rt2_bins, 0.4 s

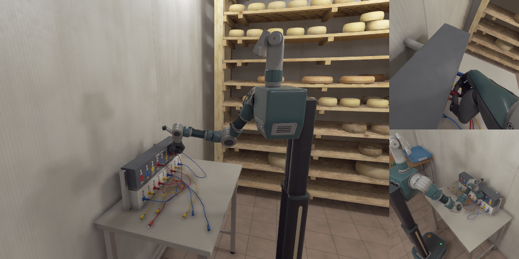R 552 -414 154, 37 10 -92, -37 -90 -24, 0, tips 15 38 105, 18 59 108, 7 45 63, -10 43 56, -22 42 51. Base. Camera 411 1027 733, -1 -96 -27, -100 1 -2

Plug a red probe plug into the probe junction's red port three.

0 130 129 128 128 128 128 253 128 128 129 128 128 128 128 128 128 128 128 128 128 128 128 128 128 128
